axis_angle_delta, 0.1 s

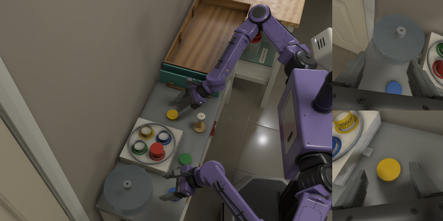R 535 -200 64, 71 22 -66, 30 -95 0, 73. L 554 245 188, 73 0 -68, -1 -100 0, 73. Camera 490 764 1395, 6 -57 -82, -100 -10 -1

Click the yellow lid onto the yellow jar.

right position: 0.0 0.0 0.0; rotation: -0.36 0.40 -0.84 0.1
left position: 0.0 0.0 0.0
